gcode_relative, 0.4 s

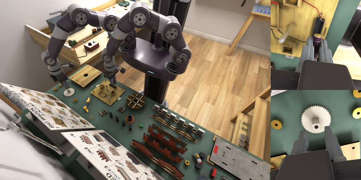R 514 -367 836, 1 0 -100, -10 -99 0, 33. L 299 -139 827, 0 1 -100, -100 -7 0, 13. Base. Camera 731 349 1508, -52 -36 -77, -58 82 1

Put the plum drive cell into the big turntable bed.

T2 G91 G1 X-3.6 Y-2.7 Z-18.6 A0.0 B0.1 C-2.0 S6.0
